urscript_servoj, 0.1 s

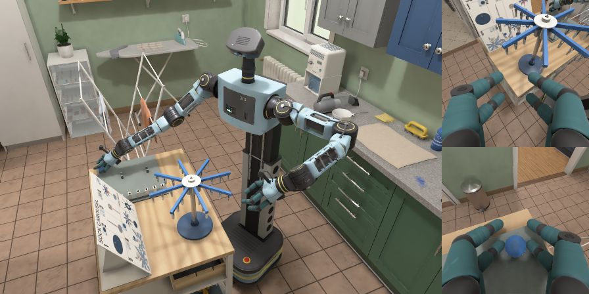R joints 34 29 -8 35 -11 -30 144, 611 -595 39, 55 -55 -63, -71 -71 0, 33, tips 19 -25 131, 19 24 130, -19 25 131, -19 -24 131. L joints 52 93 -54 97 137 -62 21, 477 368 330, 38 -67 -64, -87 -49 0, 34, tips 18 25 131, 19 -25 131, -19 -25 131, -19 25 131. Torso joints 852. Base. Camera 1160 881 1155, -59 -57 -57, -69 73 -1
servoj([0.5940, 0.5042, -0.1451, 0.6080, -0.1932, -0.5223, 2.5083]) # right
rq_move(180) # right
set_thumb([0.019, -0.025, 0.131]) # right
set_index([0.019, 0.024, 0.130]) # right
set_middle([-0.019, 0.025, 0.131]) # right
set_ring([-0.019, -0.024, 0.131]) # right
servoj([0.8992, 1.6272, -0.9492, 1.6975, 2.3949, -1.0889, 0.3690]) # left
rq_move(177) # left
set_thumb([0.018, 0.025, 0.131]) # left
set_index([0.019, -0.025, 0.131]) # left
set_middle([-0.019, -0.025, 0.131]) # left
set_ring([-0.019, 0.025, 0.131]) # left
set_torso([0.852])
set_base([0.000, 0.000, 0.0000])

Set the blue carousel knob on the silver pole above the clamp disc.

servoj([0.6020, 0.5009, -0.1466, 0.5944, -0.1974, -0.5181, 2.5106]) # right
rq_move(196) # right
set_thumb([0.019, -0.021, 0.131]) # right
set_index([0.019, 0.021, 0.131]) # right
set_middle([-0.019, 0.021, 0.131]) # right
set_ring([-0.019, -0.021, 0.131]) # right
servoj([0.8992, 1.6257, -0.9489, 1.6963, 2.3940, -1.0898, 0.3695]) # left
rq_move(176) # left
set_middle([-0.019, -0.024, 0.131]) # left
set_base([0.000, 0.000, 0.0003])
